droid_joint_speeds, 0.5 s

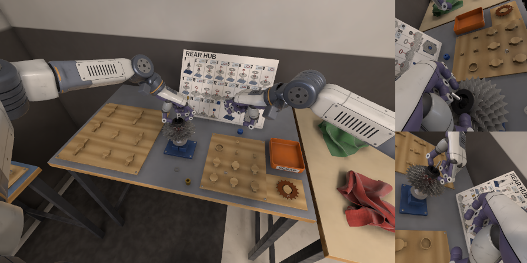R joints 79 34 -77 96 81 -49 0, 590 -4 195, 10 18 -98, 49 85 20, 30, tips 16 16 107, 16 79 108, 6 44 75, -10 40 66, -21 39 60. L joints 99 45 -113 78 135 -54 -48, 592 197 140, -17 -6 -98, -39 92 1, 27, tips 16 -18 107, 16 -76 108, 6 -44 74, -10 -40 66, -22 -40 59. Torso joints 704. Base. Head 13 45. Camera 129 19 591, 68 16 -71, 23 -97 0

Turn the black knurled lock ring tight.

[0.00, 0.00, 0.00, 0.00, 0.00, 0.00, 0.00, 0.68, 0.000, 0.000, 0.000, 0.000, 0.000, 0.000, 0.000, 0.000, 0.000, 0.000, 0.000, 0.000, 0.000, 0.000, 0.000, 0.70, -0.12, -0.98, 0.62, -0.90, 1.02, 2.17, 0.72, 0.000, 0.000, 0.000, 0.000, 0.000, 0.000, 0.000, 0.000, 0.000, 0.000, 0.000, 0.000, 0.002, 0.002, 0.001, 0.000, 0.000, 0.000, 0.000, 0.00, 0.00]
